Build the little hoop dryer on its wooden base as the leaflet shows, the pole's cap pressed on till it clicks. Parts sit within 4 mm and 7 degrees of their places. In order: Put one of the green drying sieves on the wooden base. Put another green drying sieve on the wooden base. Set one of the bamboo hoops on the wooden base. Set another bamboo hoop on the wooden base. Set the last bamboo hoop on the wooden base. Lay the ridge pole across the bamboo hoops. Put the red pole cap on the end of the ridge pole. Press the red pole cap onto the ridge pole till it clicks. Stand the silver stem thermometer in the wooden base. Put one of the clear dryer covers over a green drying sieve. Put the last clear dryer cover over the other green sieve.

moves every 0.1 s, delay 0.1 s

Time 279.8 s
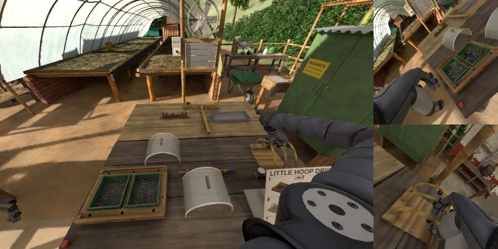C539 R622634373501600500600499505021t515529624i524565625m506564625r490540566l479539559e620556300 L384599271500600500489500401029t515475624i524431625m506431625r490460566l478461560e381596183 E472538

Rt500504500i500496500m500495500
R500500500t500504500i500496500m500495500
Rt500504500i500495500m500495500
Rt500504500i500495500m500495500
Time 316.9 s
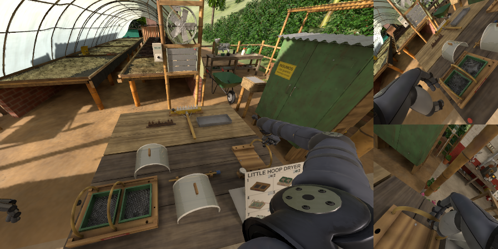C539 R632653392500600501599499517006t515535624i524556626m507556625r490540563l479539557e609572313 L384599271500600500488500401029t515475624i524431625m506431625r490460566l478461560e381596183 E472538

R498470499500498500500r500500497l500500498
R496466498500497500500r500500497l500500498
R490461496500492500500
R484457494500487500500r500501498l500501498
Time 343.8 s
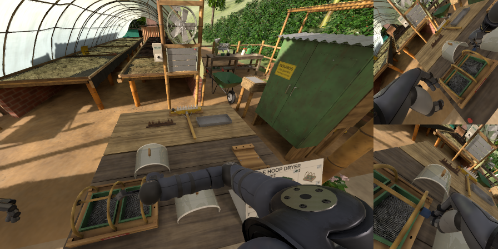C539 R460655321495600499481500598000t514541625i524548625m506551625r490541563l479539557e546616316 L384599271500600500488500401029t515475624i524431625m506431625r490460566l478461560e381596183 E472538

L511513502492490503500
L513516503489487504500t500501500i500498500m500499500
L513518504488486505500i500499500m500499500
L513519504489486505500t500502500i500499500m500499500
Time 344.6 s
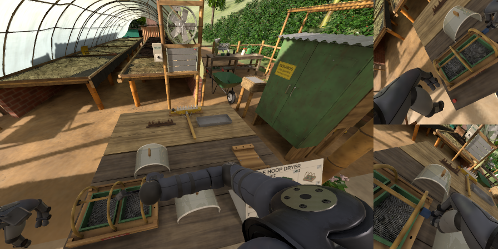C539 R460656321495600499481500598000t514541625i524548625m506551625r490541563l479539557e546616316 L395614272494595468526471408033t514477624i524429625m506429625r490460566l478461560e376592196 E472538

L500536497497499511500
L493544494501505514500
L488547490504507516500
L485549487505507516500
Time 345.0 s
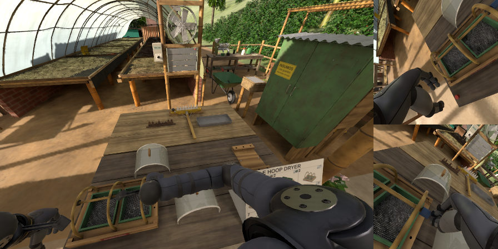C539 R460656320495600499481500598000t514541625i524548625m506551625r490541563l479539557e546616316 L393631270477591465532473409034t514477624i524429625m506429625r490460566l478461560e377594195 E472538

L482550485505507517500
L481550485505507517500
L481550485505507517500
Rt501504499 L481550485505507517500
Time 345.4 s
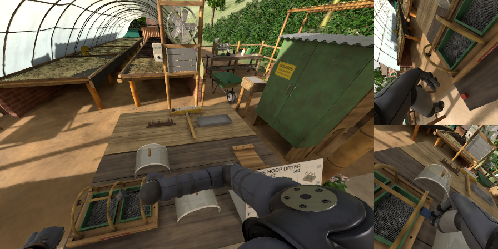C539 R460656321495600499481500598000t514541625i524548625m506551625r490541563l479539557e546616316 L384652265452584475527487405034t514477624i524429625m506429625r490460566l478461560e380594182 E472538

L482549484505507516500
L484546486504507515500
L490537491503505510500e510512497
L495526496
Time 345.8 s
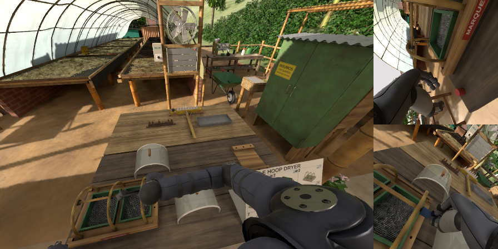C539 R460656321495600499481500598000t514541625i524548625m506551625r490541563l479539557e546616316 L376672259432572486519498402034t514477624i524429625m506429625r490460566l478461560e385598176 E472538

Rr500499501 L498513500
L500504500500500501500
hold
hold
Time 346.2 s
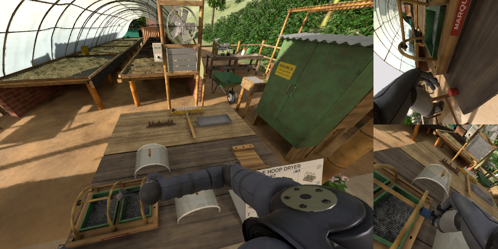C539 R460656321495600499481500598000t514541625i524548625m506551625r490540564l479539557e546616316 L375677259430571487518500402034t514477624i524429625m506429625r490460566l478461560e387601176 E472538

hold
hold
L499507500
L498515499
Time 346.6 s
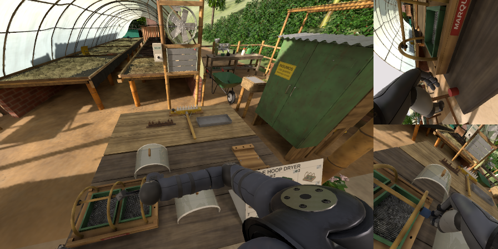C539 R460656321495600499481500598000t514541625i524548625m506551625r490540564l479539557e546616316 L375677259430571487518500402034t514477624i524429625m506429625r490460566l478461560e387601176 E472538

L499519498
L500518499
L500517500
L500514500t501495500i500503500m500504500
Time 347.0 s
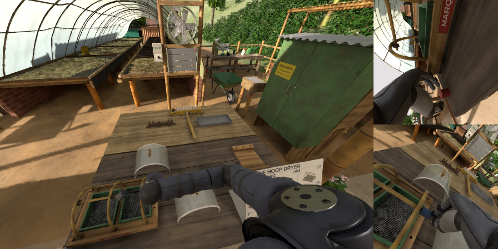C539 R460656321495600499481500598000t514541625i524548625m506551625r490540564l479539557e546616316 L375685258430571487518500402034t514477624i524429625m506429625r490460566l478461560e390605177 E472538

Ri500501500 L501508500i500504500m500505500
Lt500495500i500504500m500505500
Lt500496500i500504500m500505500
Lt500496500i500504500m500505500
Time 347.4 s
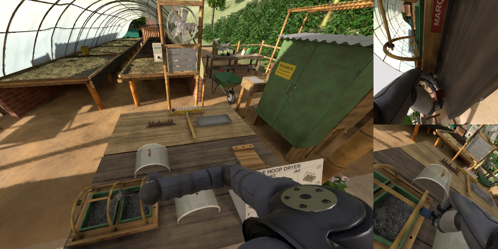C539 R460656321495600499481500598000t514541625i523548625m506551625r490540564l479539557e546616316 L375688258430571487518500402024t515472624i524433625m506434625r490460566l478461560e391607178 E472538

Lt500496500i500504500m500505500
Lt500498500i500504500m500503500
Lt500501500i500504500m500500499
Li500505500
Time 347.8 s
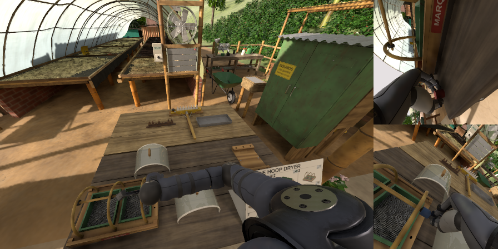C539 R460656321495600499481500598000t514541625i523548625m506551625r490540564l479539557e546616316 L375688258430571487518500402018t515470625i524437625m507437626r490460566l478461560e391607178 E472538

Lt500497499i499500500m500502499
Lt501490498i499501499m500504499r500500499l500500499
Lr500500497l501500497
L500492500t501490498i500503499m500505499
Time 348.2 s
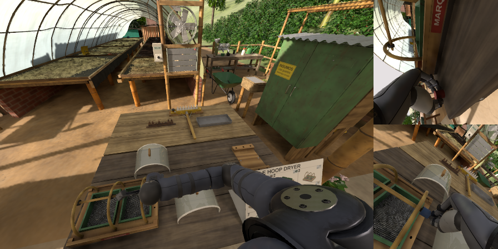C539 R460656321495600499481500598000t514541625i523548625m506551625r490540564l479539557e546616316 L375688258430571487518500402017t515470624i523438625m507438625r490460565l478461559e391607178 E472538

L500482500500499499500t500490497i500505498m499506498r500500497l501499497
L500477500499498495500r500500497
Ri501502500 L499475500499498490500i499505499m499507497r500500497l500500498
L497475501499497486500i499504499r500500497l500500498
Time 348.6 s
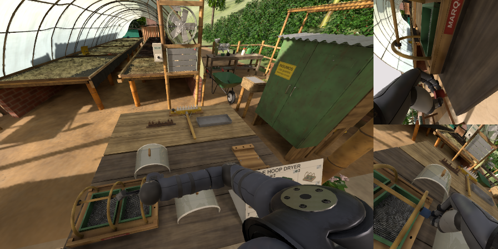C539 R460656321495600499481500598000t514541625i523548625m506551625r490540564l479539557e546616316 L375681258434574485520498402016t515469624i524439625m506438625r490460561l479460556e389603177 E472538

L497475502498496484500m500506498l500500498
Rt500503499 L497476505498497483500r500499497l500499498
L496479507498497482500
L496483511499496482500
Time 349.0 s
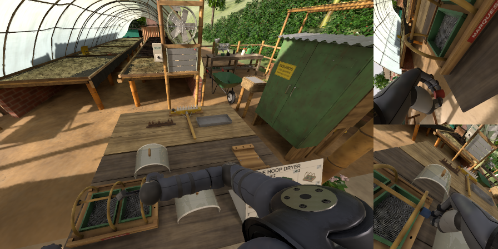C539 R460656321495600499481500598000t514541625i524548625m506551625r490540564l479539557e546616316 L374671259455587481523491403016t515469624i524439625m506438625r490459558l479460553e381591176 E472538

L494486515500496482500t501489497r499499499l500499498
L493489518500496482500
L492491521501496482500
Ri500502500 L493492523501497482500t500490497r500498499
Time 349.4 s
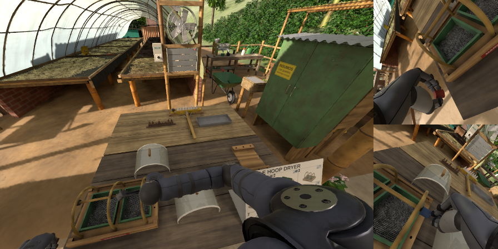C539 R460656321495600499481500598000t514541625i524548625m506551625r490540564l479539557e546616316 L373666266481596478525483405016t515469624i524439625m506438625r490458557l478458551e377585179 E472538

L493493523501497482500
L492493522501496482500
Rt501504498 L492493522501496482500
L492493523501496482500
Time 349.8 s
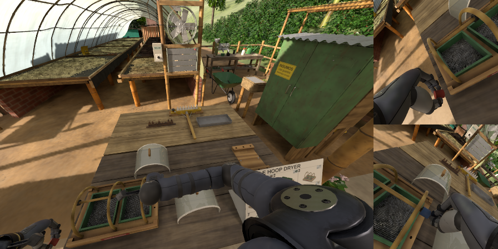C539 R460656321495600499481500598000t514541625i523548625m506551625r490540564l479539557e546616316 L370663276508597479525478406016t515469624i524439625m506438625r490457556l478458551e376587185 E472538

Rr500501499 L492494523501496482500
Rt501505499i500501500r500501498l500501499 L493494522501497483500
L493494522502497483500e500509527
Rr500500498l500501498 L492494523502496483500
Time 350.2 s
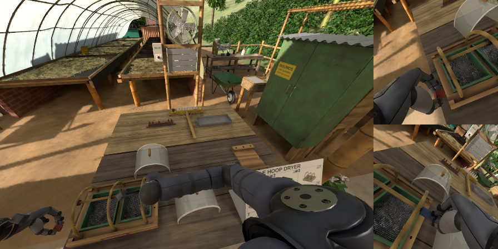C539 R460656321495600499481500598000t514541624i523548625m506550625r490541562l478540557e546616316 L368660286535592482523473406016t515469624i524439625m506438625r490457556l478458551e376592195 E472538

L492494522501496483500m500507497
Ri501502500 L493494522500496483500
Rl501500500 L492494522501496483500
Rt501504498r500500501l501500501 L493495522501497483500
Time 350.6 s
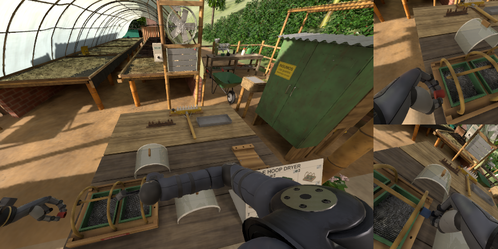C539 R460656321495600499481500598000t514541624i523548625m506551625r490541561l478540555e546616316 L365656296559580486521468407016t515469624i524439625m506438625r490457556l478458551e377596210 E472538

L494496520501497485500
L500500514500498490500t501488497m499508497
Rt500505499 L508506507500499495500t501489497m499507497
Rr500500499 L508506502t501490497
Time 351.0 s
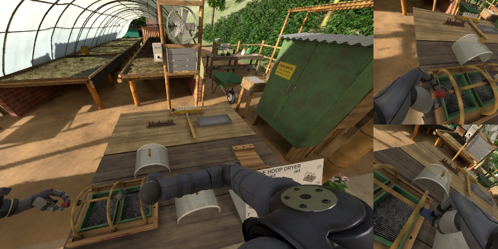C539 R460656320495600499481500598000t514541624i523548625m506550625r490541562l479540556e546616316 L365655304573567489517466408016t515469624i524439625m506438625r490457556l478458551e380597226 E472538

R500499499l500500499
hold
Rt501504498
Rt501503498r500500501l500500501 L500500501
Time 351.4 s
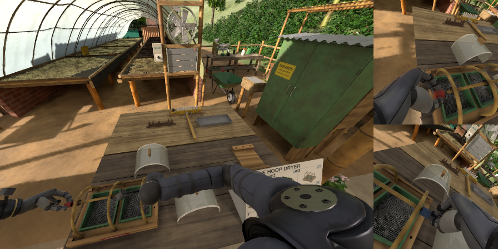C539 R460656321495600499481500598000t514541624i524548625m506551625r490541561l479540555e546616316 L366656304574567489517466408016t515469624i524439625m506439625r490457556l478458551e381598227 E472538

Rt501504498
hold
Rr500500499l500500499 L502500500500500499500
R500501499 L505500500501500497500t499490497i500503499
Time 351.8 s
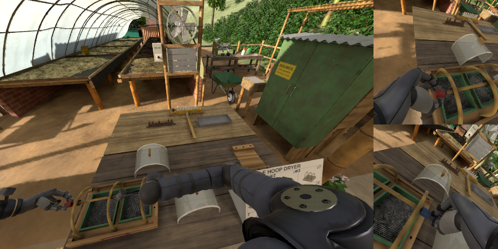C539 R460656321495600499481500598000t514541624i523548625m506550625r490541562l478540556e546616316 L366656304574567489517466408016t515469624i524439625m506439625r490457556l478458551e381598227 E472538

R500501499 L507500500
R501501499 L507500500
L506500501
L506500501
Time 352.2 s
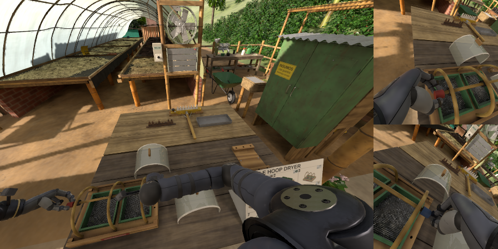C539 R460656320495600499481500598000t514541624i523548625m506550625r490541561l478540555e546616316 L369656304575565490516466407016t514470624i524439625m506439625r490457556l478458551e382599226 E472538

L506500501
R500500500 L507500501
L508500502
L509500502
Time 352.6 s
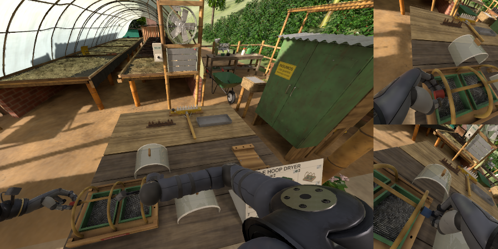C539 R460656320495600499481500598000t514541624i523548625m506550625r490541561l478540555e546616316 L372656305575565490516466407016t514470624i524439625m506439625r490457556l478458551e382600224 E472538

L506500501
L503500500
Lt502488498m500507497
Lt502487497i499504500m500508497
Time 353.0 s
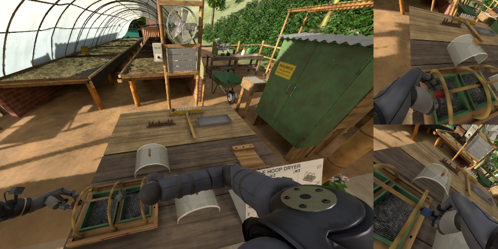C539 R460656320495600499482500598000t514541624i523547625m506550625r490541561l478540555e546616316 L374656306575565490517466407015t514470624i524440625m506439625r490457556l478458551e382601223 E472538

Lt502488497i499503499m500507497
Lt500495499i500501500m500503499
Lt500501500i500499500m500499500
Lt500502500i500498500m500498500
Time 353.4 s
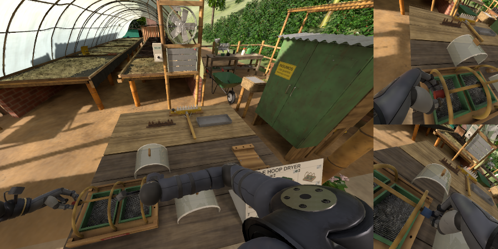C539 R460656320495600499482500598000t514541624i523547625m506550625r490541561l478540555e546616316 L374656306575565490517466407016t514470625i524439625m506438625r490457556l478458551e382601223 E472538

Lt500503500i500497500m500497500
Lt500504500i500496500m500496500
Rt500504499 L500500500500499500500t500505499i500494500m500494500r500502503l500501503
Li500494500r500503504
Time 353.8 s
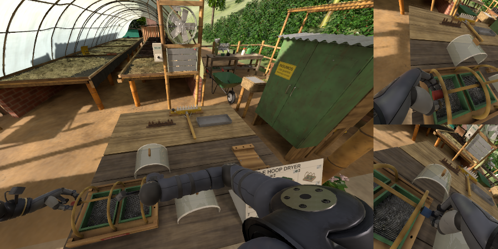C539 R460656320495600499481500598000t514541624i523548625m506550625r490541561l478540555e546616316 L374656306576565490517466407024t514474625i524435625m506434625r490457556l478458551e382601223 E472538

Lt501502500r500502507l501502506
Lm501498500
Lr500501503l500500503
L499499500i500499500r500500502l500500502
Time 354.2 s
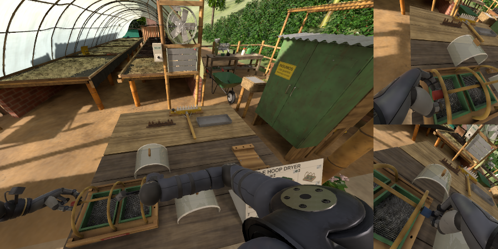C539 R460656320495600499481500598000t514541624i523548625m506551625r490541561l478540555e546616316 L374656306576565490517466407032t515477624i524430625m506430625r490460563l479461557e382601222 E472538

L492499498r500500502l500500502
L485498496500500501500t500498500i500502500m500502500r500500502
L486498497501501505500t501496499i500501500m500501500r500500501
Rt501505499 L491498498502502510500t500498500r500500501
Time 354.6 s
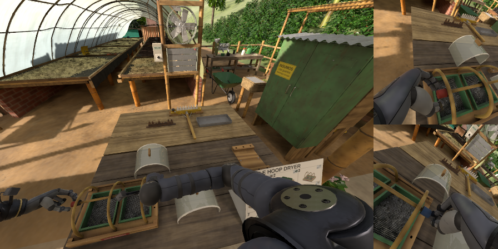C539 R460656320495600499481500598000t514541624i523548625m506551625r490541561l478540555e546616316 L370656305575566490518467407030t515476624i524431625m507430625r490460565l478461559e382600223 E472538

L496498498503502514500t500499500
L500498498504503516500t500495500i500502500m500502500r500500499l501500499
L502498497504503517500t500496500i500504500m500504500r500499500l501500500
L501498498504502517500t500496500m500504500r500500501e494494477
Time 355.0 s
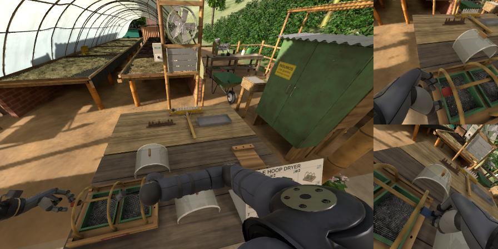C539 R460656320495600499481500598000t514541624i524548625m506551625r490541561l478540555e546616316 L368656304558581491520475405025t515472624i524432625m507431625r490460565l479461559e380599217 E472538

L501499498504503517500t500497500i500504500m500504500r500500501
L501500498504503517500t500497500i500504500m500504500
L501500499504503517500t500497500i500504500m500504500
L502499498504503517500t500497500i500504500m500504500
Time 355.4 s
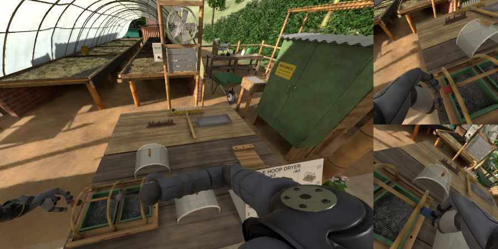C539 R460656320495600499481500598000t514541624i524548625m506551625r490541561l478540555e546616316 L367656303535594495521487403016t515468624i524437625m507437625r490460566l479461559e378597208 E472538

L502499498504503517500t500497500i500504500m500504500
L502500498504502516500t500497500i500504500m500504500
L501500499503502512500t500496500i500505500m500505500
L500500499502502509500t500496500i500505500m500505500
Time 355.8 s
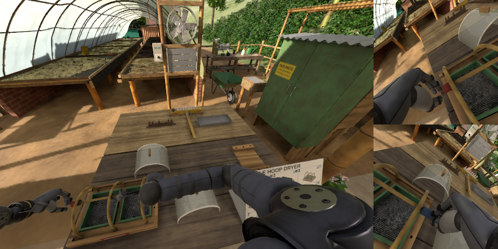C539 R460656320495600499481500598000t514541624i524548625m506551625r490541561l478540555e546616316 L367656303511599500519497402007t515464624i524442625m507442625r490460566l479461559e377595202 E472538

L500500500501501505500t500496500i500505500m500505500
Lt500496500i500505500m500505500
Lt500496500
Lt500498499i499502499
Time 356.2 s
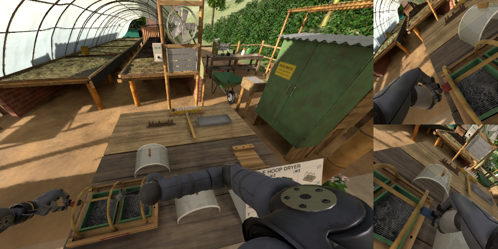C539 R460656320495600499481500598000t514541624i524548625m506551625r490541561l478540555e546616316 L367656303505600501518500402000t516459624i524448626m507448625r490460566l479461559e377595200 E472538

Lt500493497i499504498m499504498r500500498l500500499
L501500500t500492497i499504498r500500497l500500497
L502500500t500496499i499503500m500502499r500500497
L503500501i499502500r500500497l500500498
L504499501r500500497l500499498
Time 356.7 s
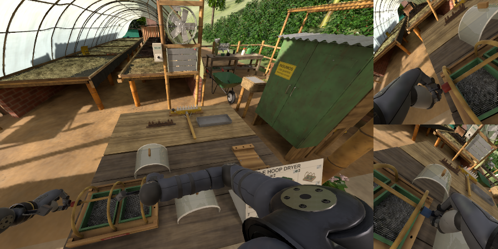C539 R460656320495600499481500598000t514541624i524548625m506551625r490541561l478540555e546616316 L367656303505600501518500402000t515458624i524449626m506450625r490460563l479461557e377595200 E472538

L504499501r500499498
R497500499 L505500501
R493500498 L507500502
R491499498 L509500502
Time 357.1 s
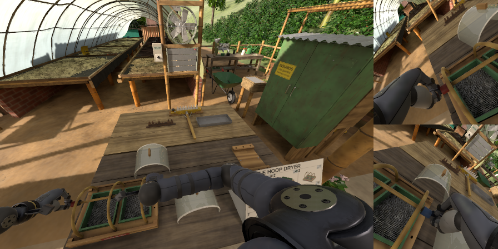C539 R460656320495600499482500598000t514541624i523548625m506551625r490541561l478540555e545616316 L368656303505600501518500402000t515459624i523450625m507450625r490459561l479460555e377595200 E472538

R489499497500500501500t500504498 L512501502
R489499497 L512501502
Ri502505501
L512502503501501498500
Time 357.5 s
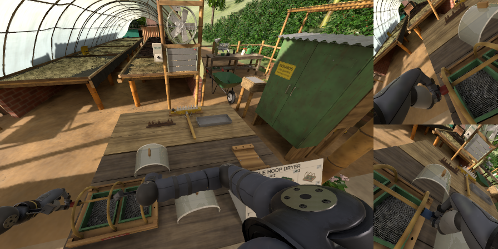C539 R459656321496600500483499599000t512540624i522545624m506550625r490541561l478540555e543616315 L369655303503600500519500402000t514459624i522451625m507450625r490459561l479459555e377595200 E472538

Li501500500
Ri503506501
R492499495t501505499 Lt501496498
R496499496 L507502502i502499500
R500499497i503506501 L503502501
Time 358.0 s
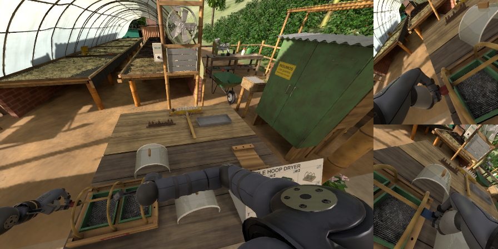C539 R459656321496600500483499599000t512540624i522545624m506550625r490541561l478540555e543616315 L369655303503600501520500402000t514460624i522452625m507450625r490459561l479459555e377596200 E472538

R501500498t501504498i503506501 L502502500
Lt500496499
Ri502505501
Ri502505501
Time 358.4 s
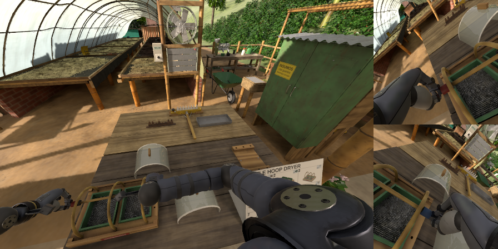C539 R460656320495600500482500598000t513540623i524546624m506550625r490541561l478540555e545616315 L368656303505600501519500402000t515459624i524451625m507450625r490459561l479460555e377595200 E472538

R499500499i502505501 L504501501
Rt500504499i502505501
R503500500i502505501 L500501499
R506499500i502505501 L496501499
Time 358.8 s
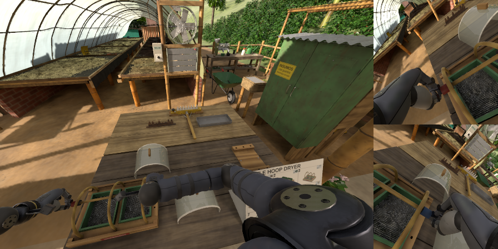C539 R460656320495600500482500598000t513540623i524546624m506550625r490541561l478540555e545616315 L369656304505600501519500402000t515459624i524451625m507450625r490459561l479460555e377596200 E472538

R505500500 L495501499i499501500
Ri501503500
R501500500
hold
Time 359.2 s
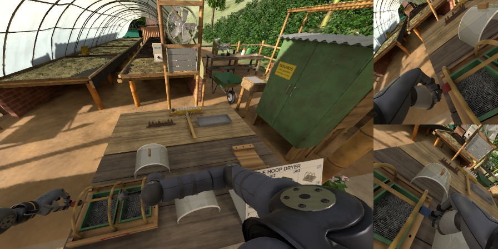C539 R462656320494600499482500598000t513541623i524547625m506550625r490541561l478540555e547616315 L367656303505600501518500402000t515459624i524450625m507450625r490459561l479459555e377595200 E472538

hold
R500500500i500503500
R502495500t500503499i501506501e500496505 L499495499
R505486501500499500500t500499500i502508502m500501500r500500502l501500502 L496485499500501500500t499500500i500499500m500498500r500500502l500500502
R511474503500497500500t500493500i502511501m501507500r500500504l501499504 L496473499500504500500t500506501i501493500m500492501r500501503l500502503
R517463505500494501500t500482501i501519501m501519502r500499505 L500462497500509501500t500516500i501486500m500486500r500502503l500501504
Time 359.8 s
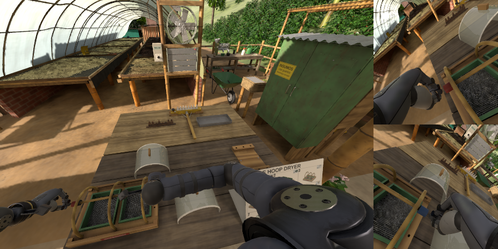C539 R463653320494600499481500598000t513540623i524549625m506551625r491541561l478540555e548615317 L367653303505600501518500402000t515459624i523449625m507449625r490459561l479460555e376594200 E472538

R522460508499491502500t500492500i500509499m500508500r499500502 L508456493500512502500t500507500i500492500m500493500r500500502l500501503
R526463514499490502500t500490500i499512499m500510499r499500501l500500501e535476516 L516455488500514502500t500510500i499488500m500489500r500500502
R529472521499489502500t501497500i499505499m500503499r500500501e543472514 L522457483499515501500
R531483529499489502500t501489500i499512500m500512500 L524457481499514501500i500494500r500500501
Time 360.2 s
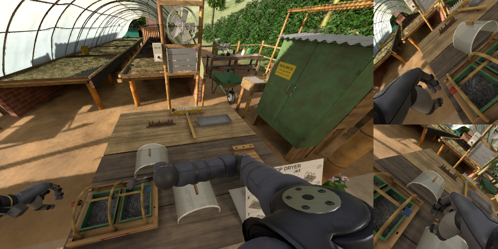C539 R472637324492600498470500595021t513528624i525564626m506564625r490540565l479539559e559607323 L369636300503600501501501400018t514470624i524437625m507437625r490460565l478461559e373586196 E472538

R532492536499489502500t501486500i500514500m500515500 L524459480500514501500
R533497540499490502500m500512500 L523461481500514501500
R535500541498490502500 L520467484500512500500
R535500541498489502500 L515475488500509500500
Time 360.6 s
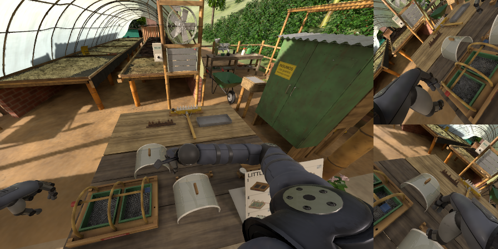C539 R485633339490599495455500589051t514514624i524580625m507580625r490540566l479539559e582595324 L379618291500600500480500402029t514475624i524432625m507431625r490460566l478461560e371576189 E472538

R534500541499489502500 L509485493499505500500
R534500540499490502500 L503493497499502500500
R535500537499490502500
R536499532499489502500
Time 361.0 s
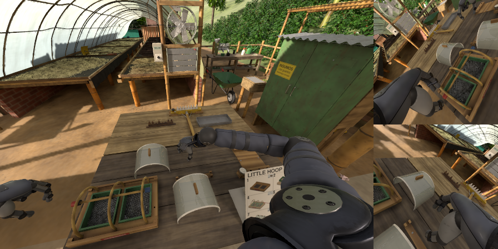C539 R500633356489599491441501580055t514512624i524581625m507581625r490540566l479539559e598582320 L384610288500600500471500404029t514475624i524432625m507431625r490460566l478461560e370573187 E472538

R539499525499489502500
R541500518499490502500
R542500511499490502500
R544500505498489501500
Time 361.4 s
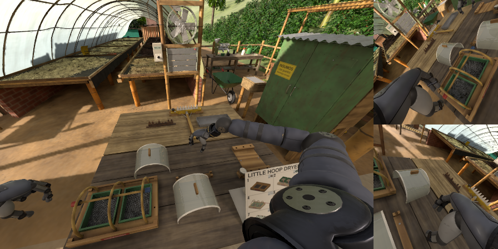C539 R517632368488598487429500570055t514512624i524582625m507581625r490540566l479539559e608573314 L384610288500600500471500404029t514475624i524432625m507431625r490460566l478461560e371573187 E472538

R545500499498489501500
R546500493498489501500
R548500488498489501500
R550500484498489501500
